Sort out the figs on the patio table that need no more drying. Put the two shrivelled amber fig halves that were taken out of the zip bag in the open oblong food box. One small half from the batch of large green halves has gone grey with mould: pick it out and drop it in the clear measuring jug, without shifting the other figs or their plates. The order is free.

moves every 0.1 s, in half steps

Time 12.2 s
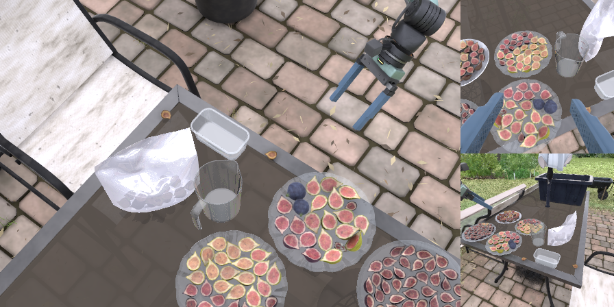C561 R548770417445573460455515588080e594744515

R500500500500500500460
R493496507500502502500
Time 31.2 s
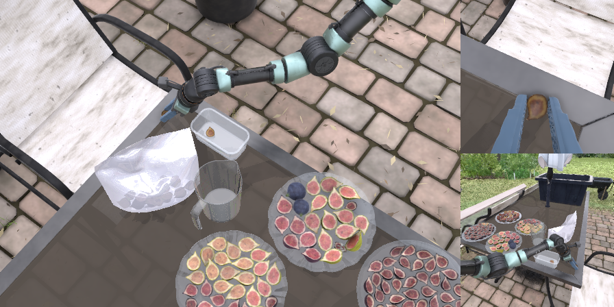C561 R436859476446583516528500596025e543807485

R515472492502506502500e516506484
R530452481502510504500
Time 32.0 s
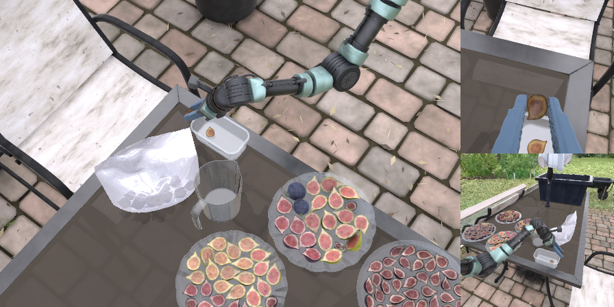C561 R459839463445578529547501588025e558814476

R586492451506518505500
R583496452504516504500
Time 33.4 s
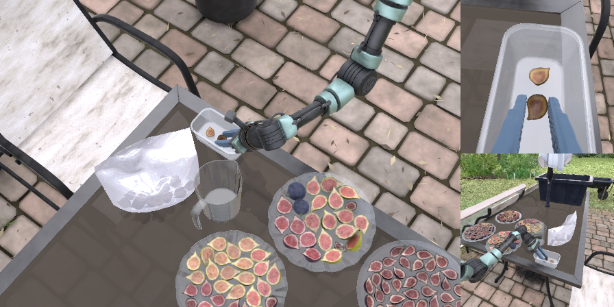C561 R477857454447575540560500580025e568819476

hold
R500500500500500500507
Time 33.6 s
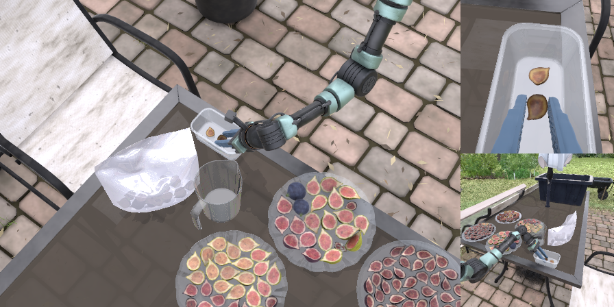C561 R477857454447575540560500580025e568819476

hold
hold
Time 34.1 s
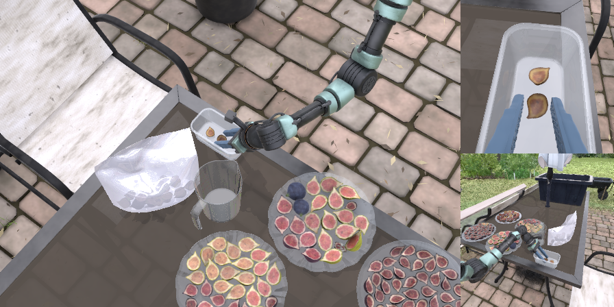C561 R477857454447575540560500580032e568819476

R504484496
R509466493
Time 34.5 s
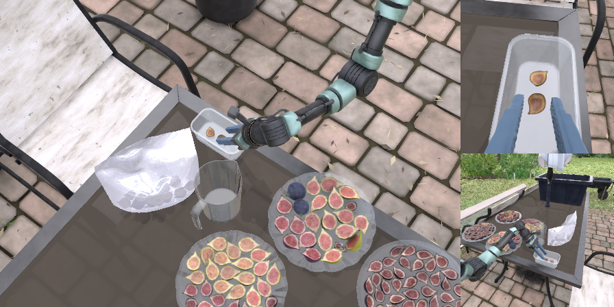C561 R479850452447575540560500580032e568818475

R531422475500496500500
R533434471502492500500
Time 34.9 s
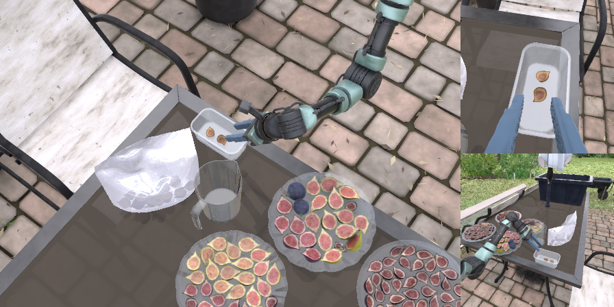C561 R486835446442574534551501586032e571818473

R523490472500466502500
R523494470500466502500
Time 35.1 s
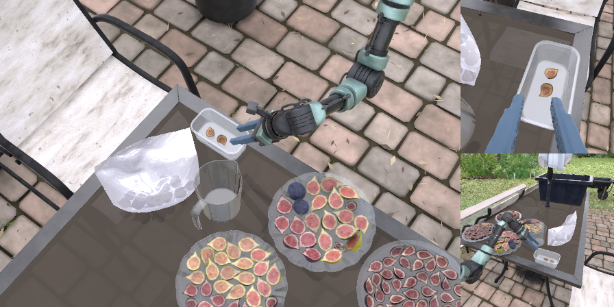C561 R488834442437574526539501592032e573820475

R524496466500464504500
R526496466500464504500
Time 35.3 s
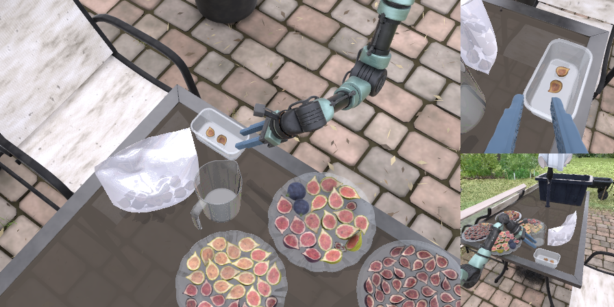C561 R491834439433572516526502597032e576823478

R525496468500464502500
R528498467500464502500
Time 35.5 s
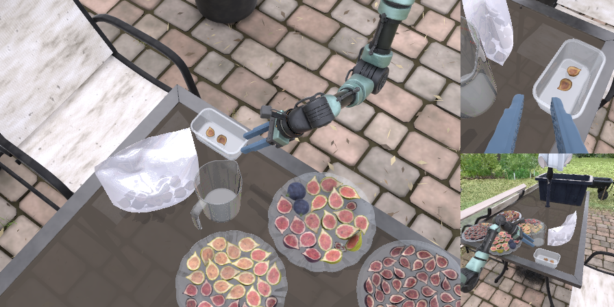C561 R493833436431572509516502599032e578825481

R528498465500466504500
R528498467500466502500
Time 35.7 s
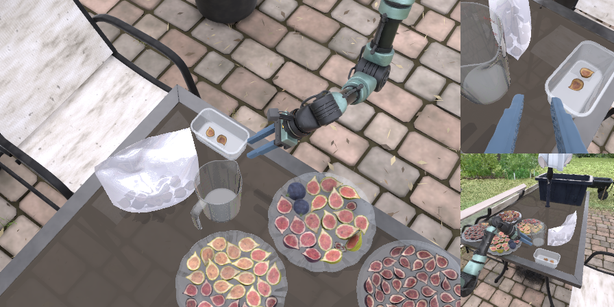C561 R497833431429571498499503600032e580827484

R528496467500464502500
R528496467500464504500
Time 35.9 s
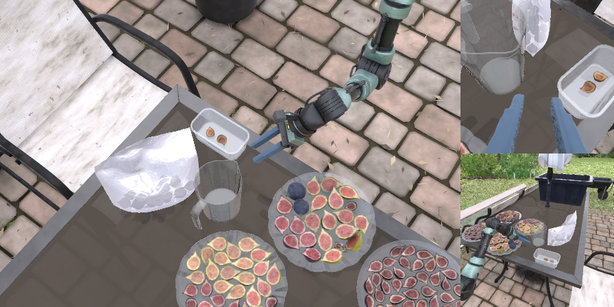C561 R501833428430570488485502599032e581828487

R528498467500464504500
R528498467500464502500
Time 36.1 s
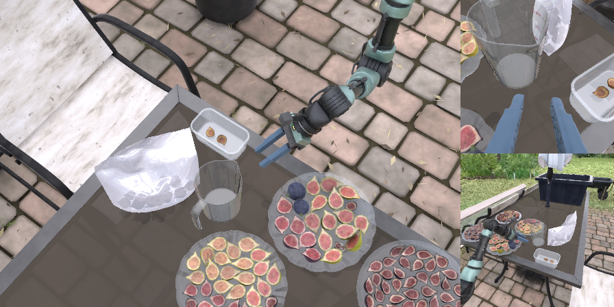C561 R504832424431569478472502596032e582829490

R530498467500466502500
R530498467500466502500
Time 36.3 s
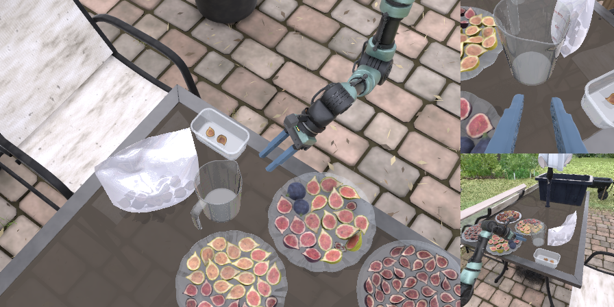C561 R507832420434569469459502591032e583830492

R530498467500464502500
R529498469500464504500
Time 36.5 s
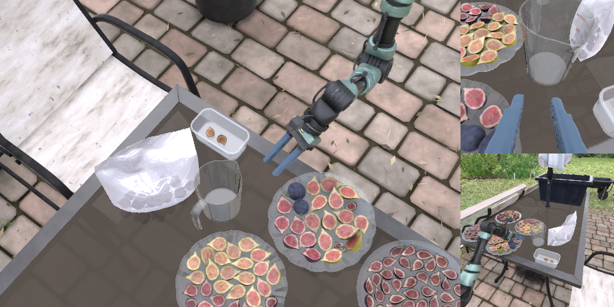C561 R510832417438568460447501585032e584831494

R531500469500464504500
R534502467502466502500
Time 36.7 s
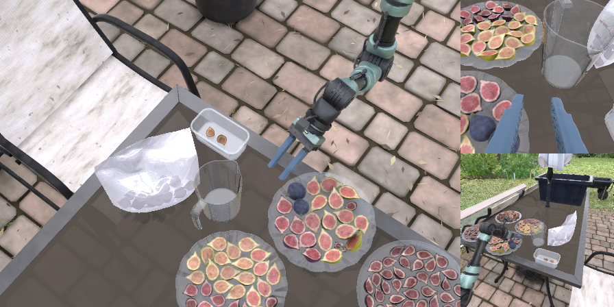C561 R514832413443567453436500577032e584831496

R545502458504476496500
R556504450507486491500
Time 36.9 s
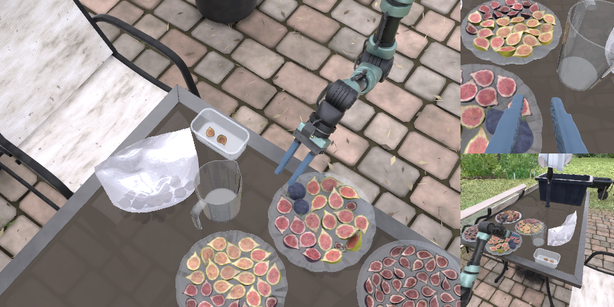C561 R519832408448569450430500572032e584831495

R567510441514496485500e500482442
R575514435516506480500
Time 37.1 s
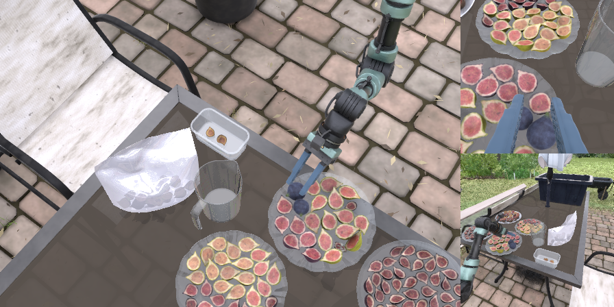C561 R525833403452573452430500571032e584829489

R580514432518508478500
R579516434518508480500
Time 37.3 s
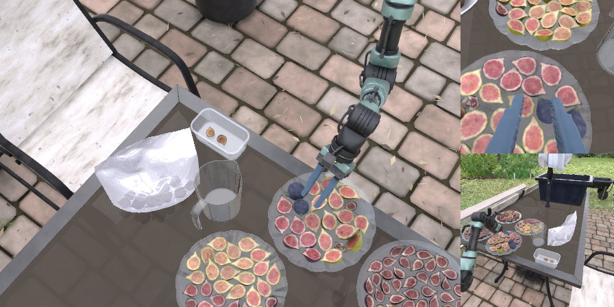C561 R534835396457580459432501573032e584826480

R579518434518508480500
R577520434518508480500
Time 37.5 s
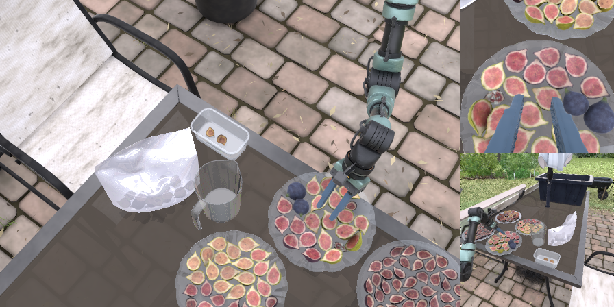C561 R542837389462586466434501575032e585821472

R571526441516508482500
R560532450514508483500
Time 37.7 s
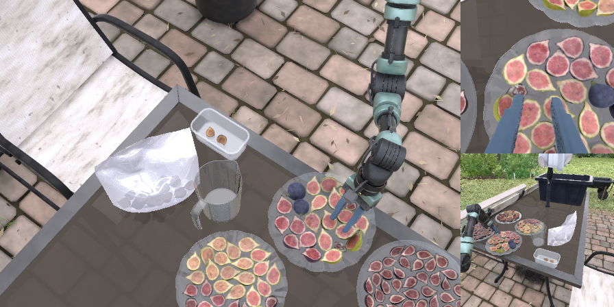C561 R550840382467591473437500578032e586816465

R542530466509504487500
R524522480505502490500
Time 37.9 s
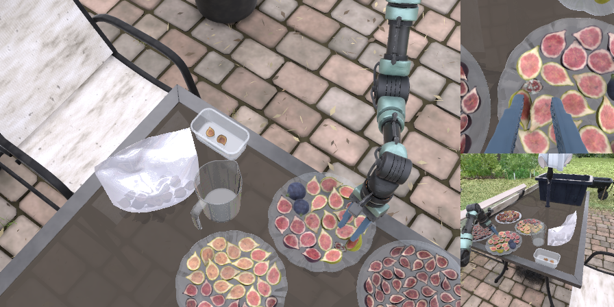C561 R555843378471593478439499579032e587812460

R511510493
R502502498
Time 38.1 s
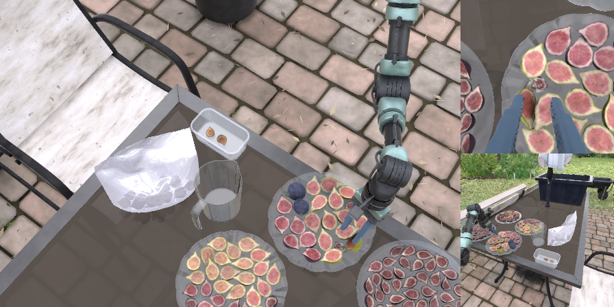C561 R557844377473594479439500579032e587811459

hold
hold
hold
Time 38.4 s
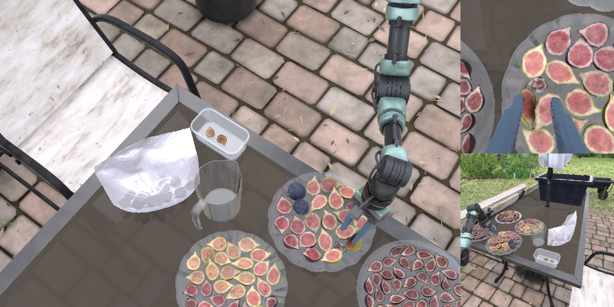C561 R557844377473594479439500579032e587811460

R498502496502500496513
R499504492505500490500
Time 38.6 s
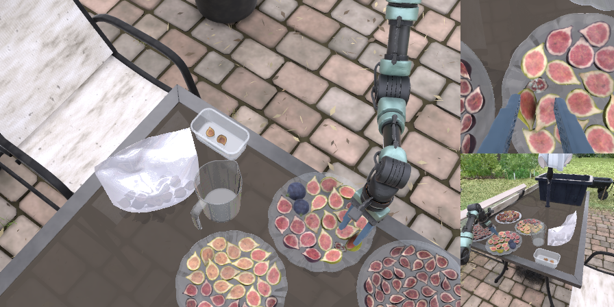C561 R557845376475595480439500579045e587810459

R495508487508498481500
R494512483511498473500
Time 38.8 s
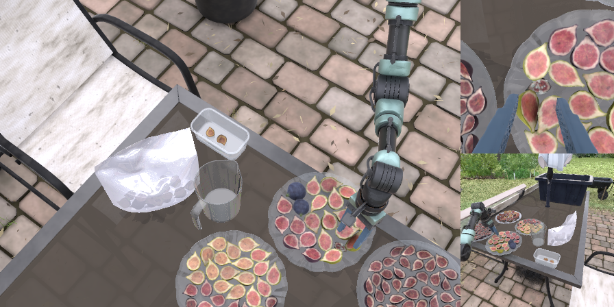C561 R556845375480596482439502579045e585807456

R494510479511498471500
R494508479511498471500
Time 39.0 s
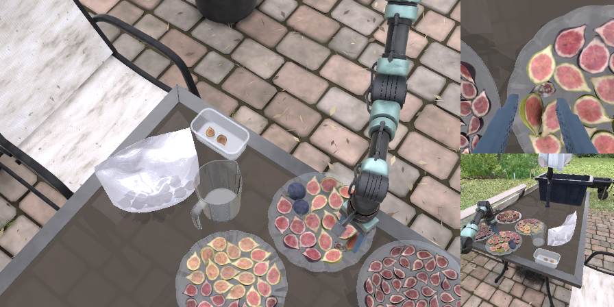C561 R555847372494599488438506579045e582800452

R498508484511498475500
R499512488508500481500
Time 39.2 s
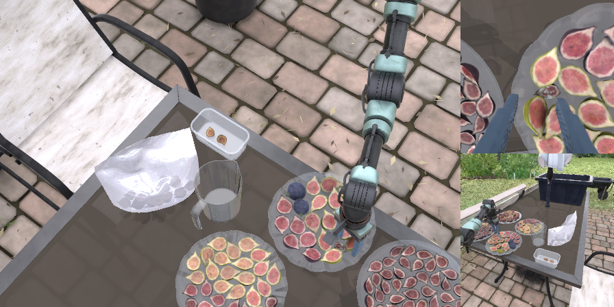C561 R555848371503600492439508579045e578792448

R499520494
R498528498
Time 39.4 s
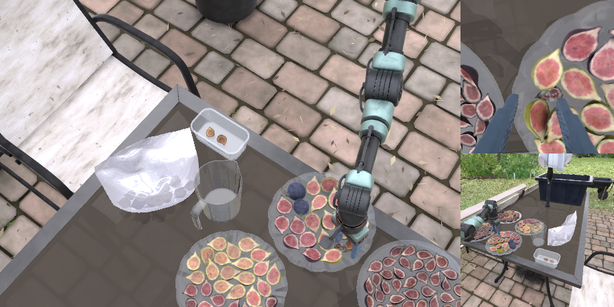C561 R555850370506600493439509579045e576787446

R500528500
R500522502
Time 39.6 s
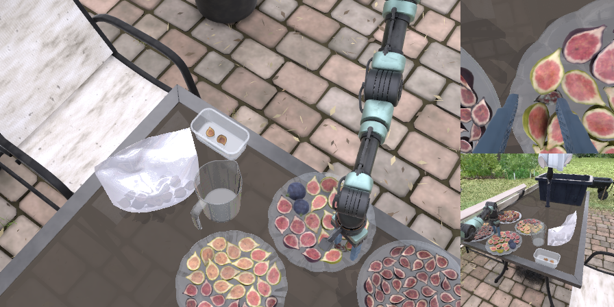C561 R555853370505600493439509579045e576788446

R495512506
R493504511
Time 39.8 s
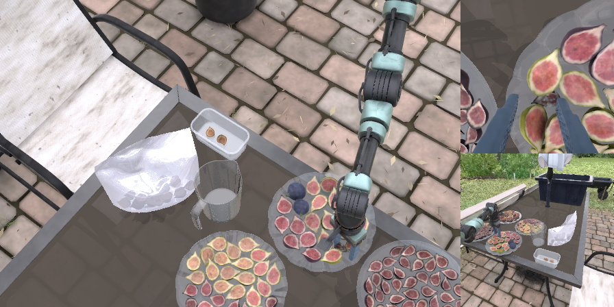C561 R554854371505600493439509579045e576789447

R492502515
R494502515
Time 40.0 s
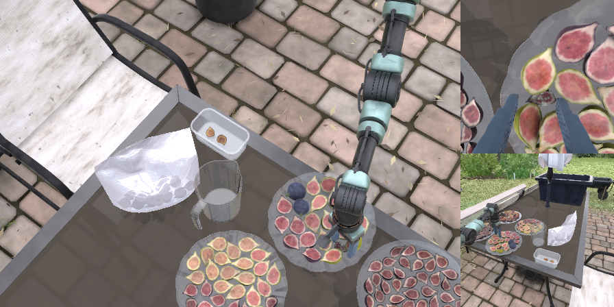C561 R554854372505600493439509579045e576792448

R497508508
R500514502
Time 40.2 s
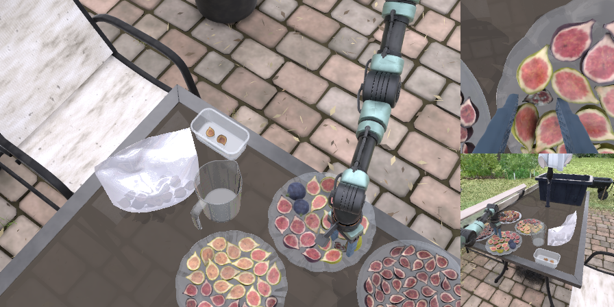C561 R553855373505600493439509579045e576793449

R500516500
R500514498
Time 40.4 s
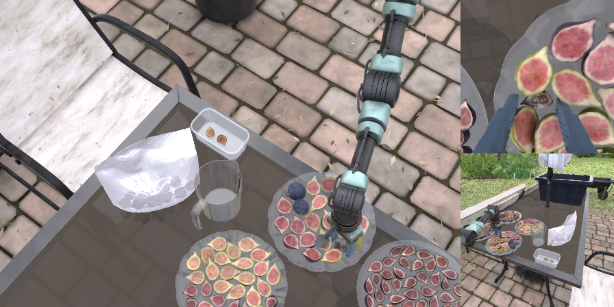C561 R553857373505600493439509579045e576793449

hold
R500502500
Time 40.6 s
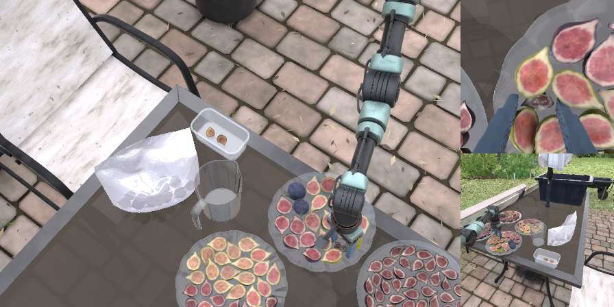C561 R553858373505600493439509579045e576793449

hold
hold
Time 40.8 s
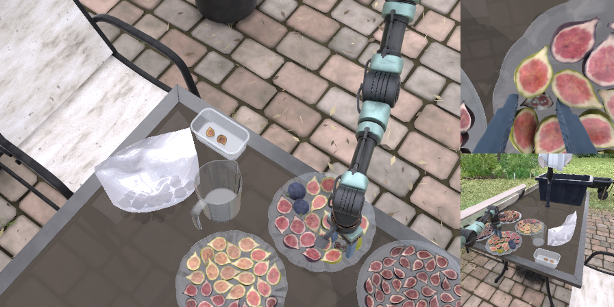C561 R553858373505600493439509579045e576793449

R500502500500500498497
R500504500500500498496
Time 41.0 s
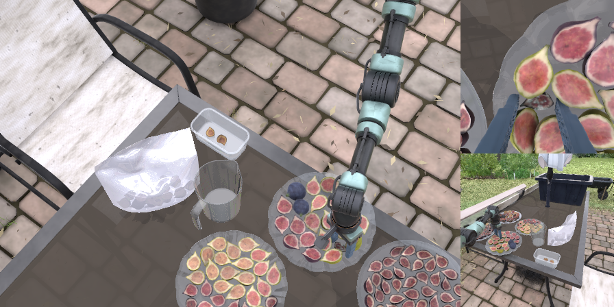C561 R553858373506600493439509579041e576793449

hold
R500500500500500500497
